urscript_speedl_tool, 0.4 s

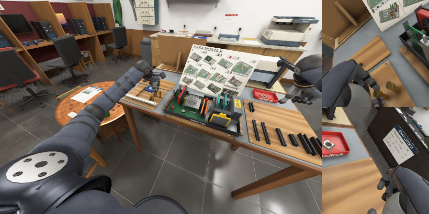R 613 341 394, -1 100 0, 99 0 14, 25, tips 17 19 106, 16 75 108, 6 44 74, -10 40 66, -21 39 60. L -32 411 603, 0 100 0, -42 0 -91, 4, tips 15 -32 124, 16 -59 126, 7 -44 73, -10 -40 65, -21 -40 59. Base. Camera 1262, 0 68 73, 100 0 0

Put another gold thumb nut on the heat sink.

speedl(in_tool([0.000, 0.000, 0.000, 0.00, 0.00, 0.00]), a=5) # right
rq_move(188) # right
set_thumb([0.000, 0.000, 0.000]) # right
set_index([0.000, 0.000, 0.000]) # right
set_middle([0.000, 0.000, 0.000]) # right
set_ring([0.000, 0.000, 0.000]) # right
set_little([0.000, 0.000, 0.000]) # right
speedl(in_tool([0.000, -0.001, -0.014, 0.00, 0.00, 0.00]), a=5) # left
rq_move(255) # left
set_thumb([0.001, -0.010, -0.004]) # left
set_index([0.002, 0.008, -0.003]) # left
set_middle([0.000, 0.000, -0.009]) # left
set_ring([0.000, 0.000, -0.007]) # left
set_little([-0.001, 0.000, -0.006]) # left
set_base([0.000, 0.000, 0.000])
